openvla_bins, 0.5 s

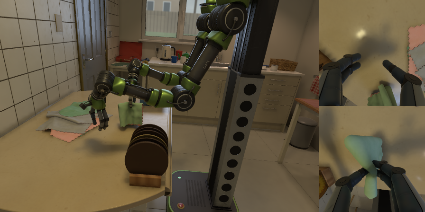R -166 -7 1158, -7 98 18, 2 -18 98, 1, tips 0 -10 146, 12 7 147, -12 8 147. L -290 88 933, -7 93 37, -72 -30 62, 50, tips 0 34 145, 12 -33 147, -12 -33 147. Base. Camera 1342, 6 -93 -36

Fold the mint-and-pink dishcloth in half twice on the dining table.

128 131 172 105 127 129 0 128 128 128 128 128 128 128 128 128 128 128 128 128 128 128 101 128 128 128 128 128 128 128 128 128 128 128 128
